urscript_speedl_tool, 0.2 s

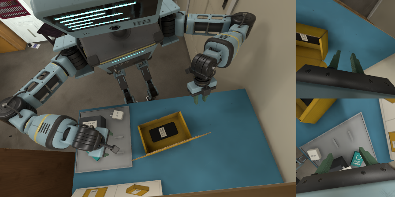R -248 682 57, 1 100 0, -14 0 -99, 81. L 193 659 255, 12 94 -32, 94 -1 33, 32. Base. Camera 798, -8 92 38, 100 9 0

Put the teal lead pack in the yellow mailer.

speedl(in_tool([-0.188, 0.147, -0.011, 0.00, -0.03, 1.11]), a=5) # right
rq_move(66) # right
speedl(in_tool([0.000, 0.000, 0.000, 0.00, 0.00, 0.00]), a=5) # left
rq_move(181) # left
set_base([0.000, 0.000, 0.00])
